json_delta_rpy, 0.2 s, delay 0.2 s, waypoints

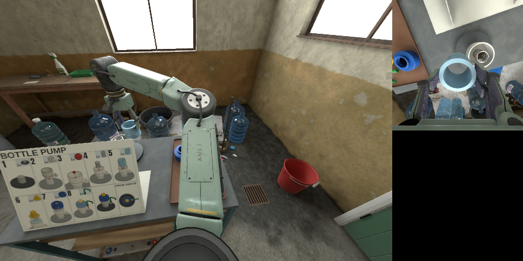R 752 254 211, -1 0 -100, 25 97 -1, 71. Base. Camera 240 -9 584, 76 -7 -65, -10 -100 0

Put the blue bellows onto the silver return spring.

{"arm": {"position": {"x": -0.8, "y": 74.4, "z": 0.0}, "rotation": {"roll": 0.1, "pitch": -0.4, "yaw": 0.4}, "grip": 0.57}, "base": {"forward": 0.3, "left": 0.4, "turn_left": 0.0}}
